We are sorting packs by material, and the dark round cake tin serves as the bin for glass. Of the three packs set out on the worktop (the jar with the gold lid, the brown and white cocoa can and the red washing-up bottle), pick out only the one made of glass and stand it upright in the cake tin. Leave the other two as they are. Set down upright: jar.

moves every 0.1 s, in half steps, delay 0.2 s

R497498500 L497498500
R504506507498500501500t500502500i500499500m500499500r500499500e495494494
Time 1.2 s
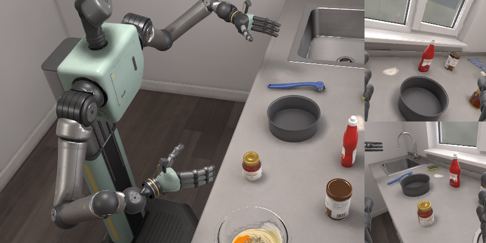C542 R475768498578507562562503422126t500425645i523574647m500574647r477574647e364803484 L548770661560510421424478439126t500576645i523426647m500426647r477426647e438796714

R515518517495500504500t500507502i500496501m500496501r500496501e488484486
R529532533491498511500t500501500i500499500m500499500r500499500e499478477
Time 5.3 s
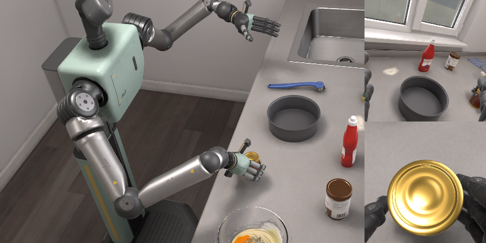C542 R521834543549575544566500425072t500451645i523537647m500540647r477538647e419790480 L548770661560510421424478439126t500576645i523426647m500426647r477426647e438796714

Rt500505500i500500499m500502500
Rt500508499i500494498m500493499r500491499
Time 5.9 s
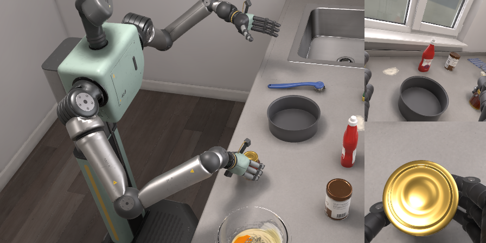C542 R521834543549575544566500425062t500458645i523532647m500538646r477535647e419790480 L548770661560510421424478439126t500576645i523426647m500426647r477426647e438796714

R496494498i500480495
R496476498
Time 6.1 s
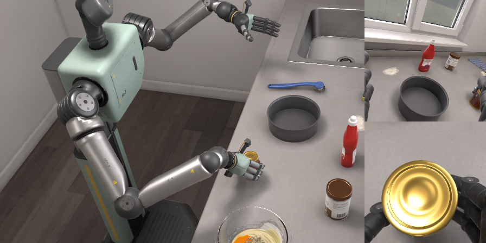C542 R521834543549575544566500425062t500458645i523531646m500537646r477535647e419790480 L548770661560510421424478439126t500576645i523426647m500426647r477426647e438796714

R497454500
R504422505
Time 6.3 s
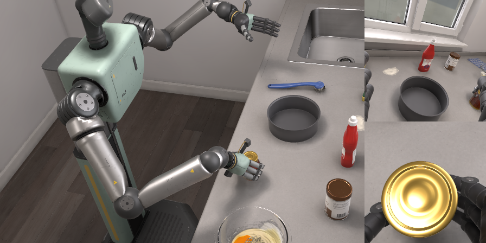C542 R520833543549576544566500425062t500458645i523531646m500537646r477535647e419790480 L548770661560510421424478439126t500576645i523426647m500426647r477426647e438796714

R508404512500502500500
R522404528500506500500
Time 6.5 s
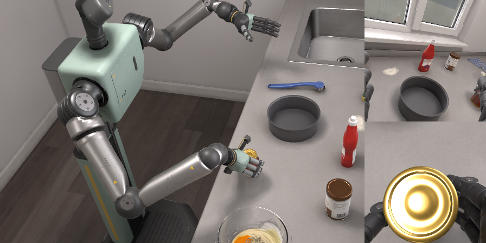C542 R521825543549575544566500425062t500458645i523530646m500537647r477534647e422787479 L548770661560510421424478439126t500576645i523426647m500426647r477426647e438796714

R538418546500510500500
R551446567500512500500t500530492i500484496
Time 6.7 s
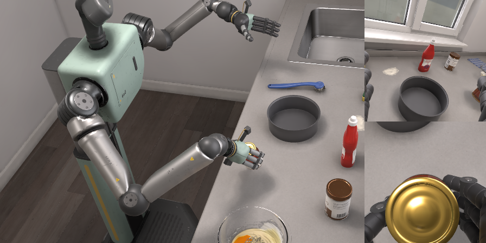C542 R523815546550575543565500424062t500458645i523529646m500537647r477533647e428784480 L548770661560510421424478439126t500576645i523426647m500426647r477426647e438796714

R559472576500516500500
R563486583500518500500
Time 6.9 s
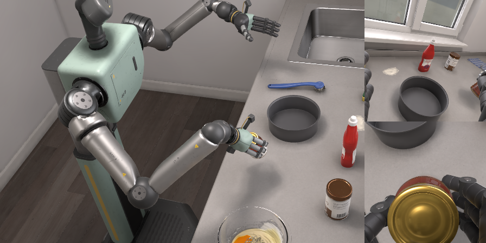C542 R529809553552575540561500421062t500458645i523528646m500538647r477533647e436781485 L548770661560510421424478439126t500576645i523426647m500426647r477426647e438796714

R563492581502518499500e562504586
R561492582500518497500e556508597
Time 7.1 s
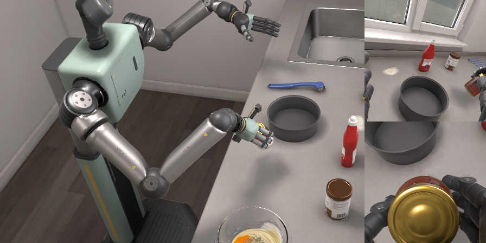C542 R536808562554576537556501417062t500459645i523529646m500538647r477533647e444780493 L549770661560510421424478439126t500576645i523426647m500426647r477426647e438796714

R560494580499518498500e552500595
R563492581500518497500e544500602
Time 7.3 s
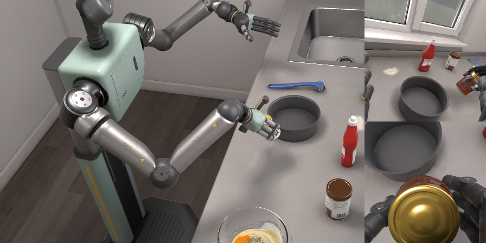C542 R544808571556576533550501413062t500459645i523529646m500538647r477534647e450781504 L549770661560510421424478439126t500576645i523426647m500426647r477426647e438796714

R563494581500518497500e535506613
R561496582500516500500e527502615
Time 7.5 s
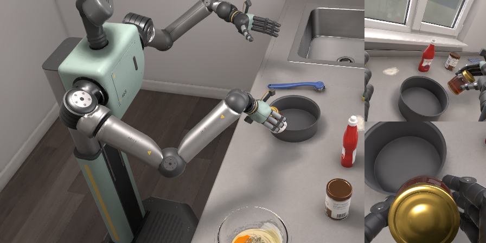C542 R551807580559575529544501410062t500459645i523529646m500538647r477534647e455781515 L548770661560510421424478439126t500576645i523426647m500426647r477426647e438796714

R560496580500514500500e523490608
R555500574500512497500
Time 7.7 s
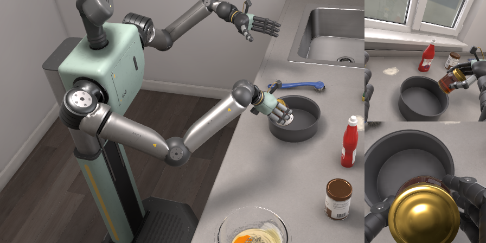C542 R559808589560576526539501408062t500459645i523529646m500538647r477534647e458781528 L549770661560510421424478439126t500576645i523426647m500426647r477426647e438796714

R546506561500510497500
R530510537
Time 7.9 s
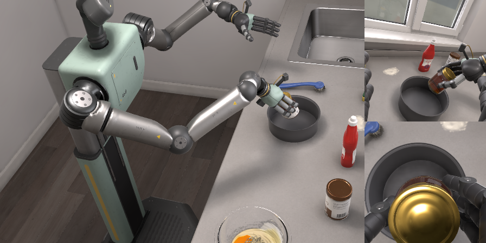C542 R565808598561576523535501406062t500459645i523529646m500538647r477534647e461778537 L549770661560510421424478439126t500576645i523426647m500426647r477426647e438796714

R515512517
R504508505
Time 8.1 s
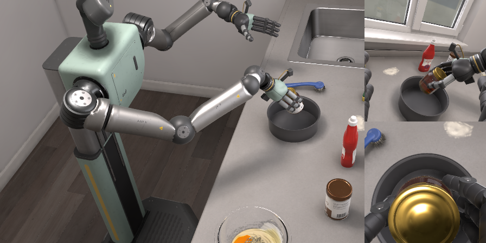C542 R569810603561576522533501405062t500459645i523529646m500538647r477534647e462774543 L549770661560510421424478439126t500576645i523426647m500426647r477426647e438796714

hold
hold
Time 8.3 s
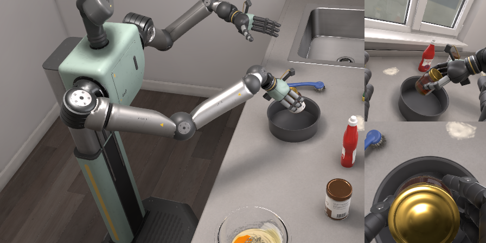C542 R571811604562576522532501405062t500459645i523529646m500538647r477534647e463774544 L549770661560510421424478439126t500576645i523426647m500426647r477426647e438796714

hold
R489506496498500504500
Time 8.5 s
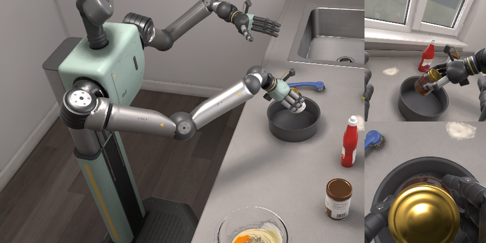C542 R571811604562575522533501405062t500459645i523529646m500538647r477534647e463774543 L548770661560510421424478439126t500576645i523426647m500426647r477426647e438796714

R483520496495500510500
R483534496493500514500
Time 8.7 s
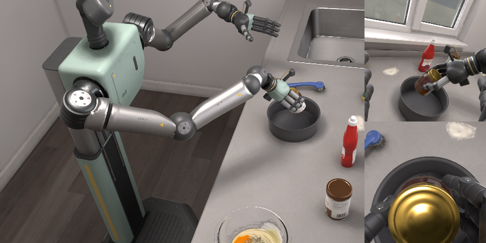C542 R570812604561576521533501405062t500459645i523529646m500538647r477534647e463774544 L548770661560510421424478439126t500576645i523426647m500426647r477426647e438796714

R486542496492500515500
R487544498494500511500
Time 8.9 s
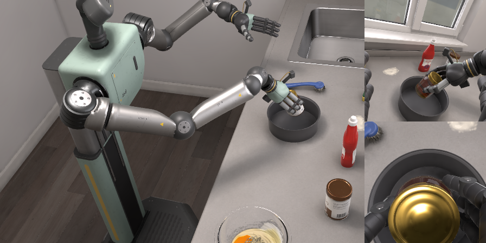C542 R569817604557580519532500405062t500459645i523529646m500538647r477534647e463773546 L548770661560510421424478439126t500576645i523426647m500426647r477426647e438796714

R489540496
R492534497
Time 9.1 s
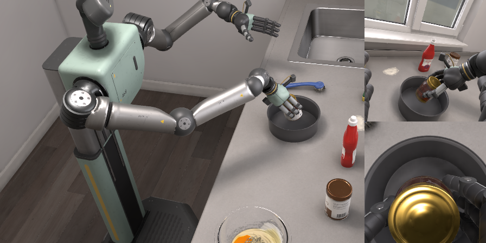C542 R568822604553583517533499405062t500459645i523529646m500538647r477534647e463772548 L549770661560510421424478439126t500576645i523426647m500426647r477426647e438796714

R493526495
R493518498
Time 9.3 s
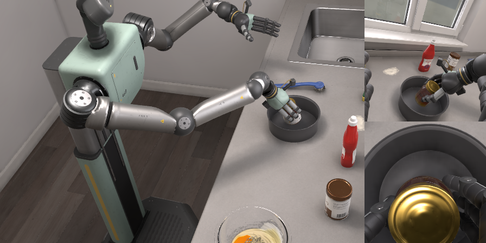C542 R567827603553583517533499405062t500459645i523529646m500538647r477534647e462774548 L549770661560510421424478439126t500576645i523426647m500426647r477426647e438796714

R494508500
R497500500
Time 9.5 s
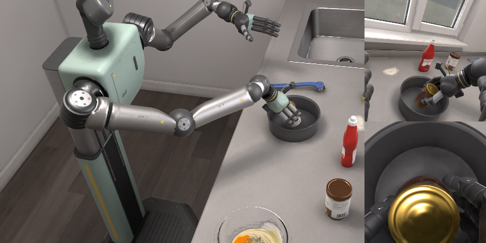C542 R567830603553583517533499405062t500459645i523529646m500538647r477534647e462775549 L548770661560510421424478439126t500576645i523426647m500426647r477426647e438796714

hold
hold
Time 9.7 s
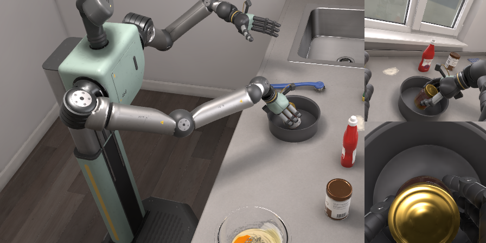C542 R567830603553583517532499405062t500459645i523529646m500538647r477534647e462775549 L548770661560510421424478439126t500576645i523426647m500426647r477426647e438796714

Rm500484497r500483496
R496498498t500523496i500488498m500488498r500487498
Rt500508499i500496499m500496499r500496499
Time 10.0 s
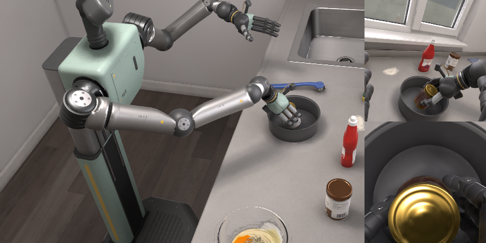C542 R567830603553583517533499405061t500459645i523529646m500538647r477534647e462775549 L548770661560510421424478439126t500576645i523426647m500426647r477426647e438796714

R496496498t500499500i500501500m500501500r500501500
hold
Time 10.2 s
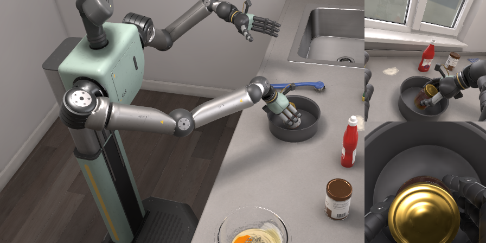C542 R567830603553583517533499405062t500459645i523529647m500538647r477534647e462775549 L548770661560510421424478439126t500576645i523426647m500426647r477426647e438796714

Rt500499500m500501500r500501500
Ri500501500
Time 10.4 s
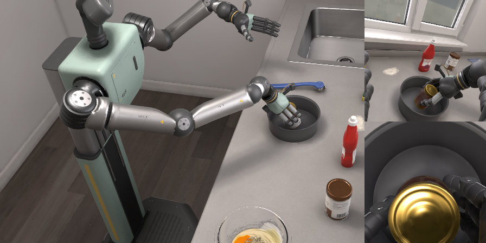C542 R567830603553583517533499405065t500457645i523530647m500539647r477535647e462775549 L548770661560510421424478439126t500576645i523426647m500426647r477426647e438796714

Rt500498500i500503500m500503500r500503500
Rt500494500i500509500m500506500r500509500
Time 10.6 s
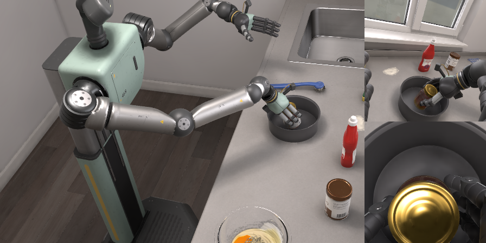C542 R567830603553583517533499405066t500456645i523531647m500540647r477536647e462775549 L548770661560510421424478439126t500576645i523426647m500426647r477426647e438796714

R495494497t500489500i500517499m500509500r500512500
R493484498t500489500i500518500m500511500r500513500e506488500
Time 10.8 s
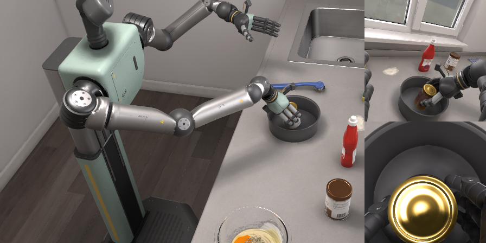C542 R567830603553583517533499405068t500456645i523533647m500541647r477537647e462775549 L548770661560510421424478439126t500576645i523426647m500426647r477426647e438796714

R492470497t500488500i500516500m500512500r500512500
R489450496t500488500i500513500m500512500r500512500
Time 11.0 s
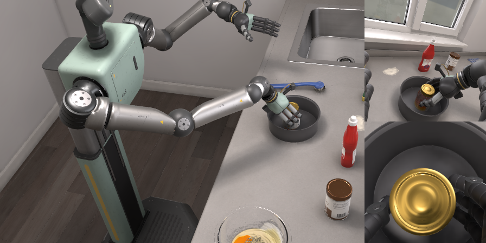C542 R567830603553583517533499405079t500450645i523542647m500546647r477544647e462774548 L548770661560510421424478439126t500576645i523426647m500426647r477426647e438796714

R485434495t500492500m500508500
R481416493t500496500m500503500
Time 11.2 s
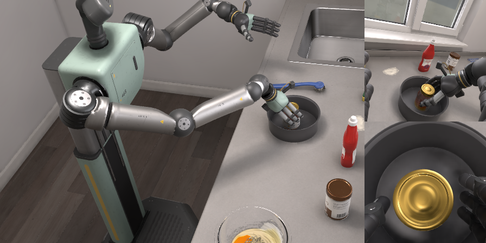C542 R566826603553583517532499405092t500444645i523552647m500553647r477551647e462774547 L548770661560510421424478439126t500576645i523426647m500426647r477426647e438796714

R479406492t500500499e511474501
R476406491t500501500
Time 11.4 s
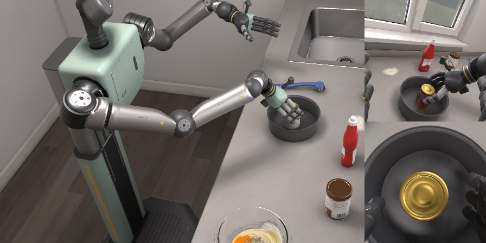C542 R565818603553583517533499405103t500439645i523557647m500559647r477557647e463774546 L548770661560510421424478439126t500576645i523426647m500426647r477426647e438796714

R476408491i500501500
R481432493e511468512
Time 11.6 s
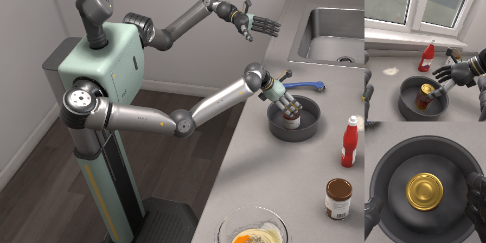C542 R563807602553583517532499405102t500439645i523558647m500559647r477558647e464771546 L548770661560510421424478439126t500576645i523426647m500426647r477426647e438796714

R486456496e511470509
R492478497e507480505
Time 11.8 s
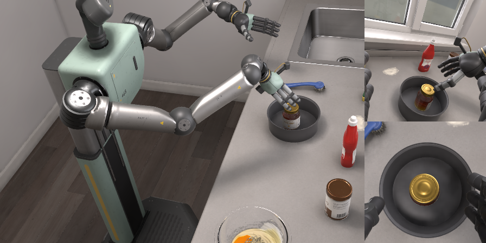C542 R561798601553583517533499405102t500440645i523558647m500558647r477558647e464769547 L548770661560510421424478439126t500576645i523426647m500426647r477426647e438796714

hold
hold
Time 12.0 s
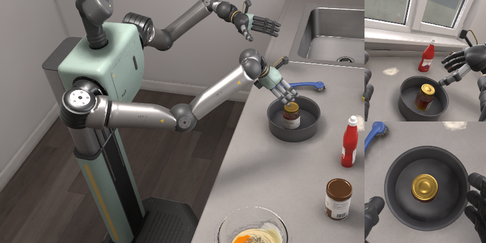C542 R560795601553583517533499405102t500439645i523558647m500558647r477558647e465767547 L548770661560510421424478439126t500576645i523426647m500426647r477426647e438796714

hold
hold
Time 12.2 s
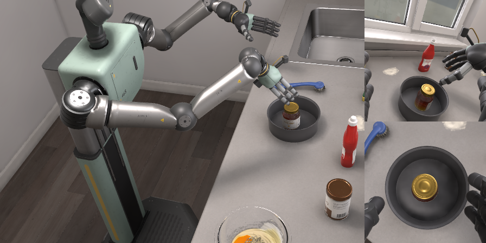C542 R560795601553583517532499405102t500439645i523558647m500558647r477558647e465767547 L548770661560510421424478439126t500576645i523426647m500426647r477426647e438796714

hold
hold
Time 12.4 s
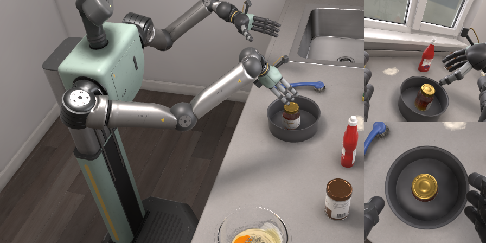C542 R560795601553583517533499405102t500439645i523558647m500558647r477558647e465767548 L548770661560510421424478439126t500576645i523426647m500426647r477426647e438796714

hold
hold
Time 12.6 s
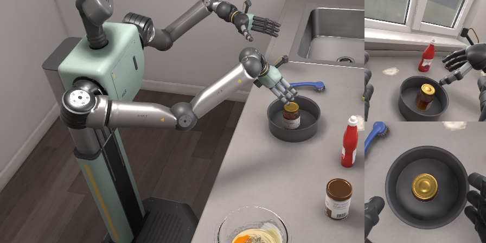C542 R560795601553583517533499405102t500439645i523558647m500558647r477558647e465767548 L548770661560510421424478439126t500576645i523426647m500426647r477426647e438796714

hold
hold
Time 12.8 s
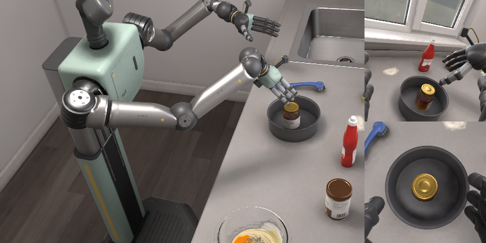C542 R560795601553583517533499405102t500439645i523558647m500558647r477558647e465767548 L548770661560510421424478439126t500576645i523426647m500426647r477426647e438796714

hold
hold
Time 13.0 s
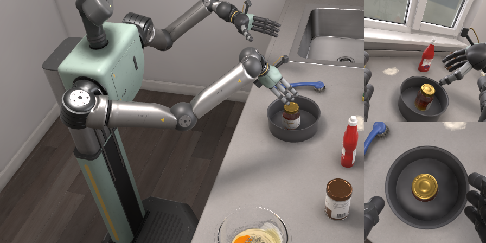C542 R560795601553583517533499405102t500439645i523558647m500558647r477558647e465767548 L548770661560510421424478439126t500576645i523426647m500426647r477426647e438796714

done
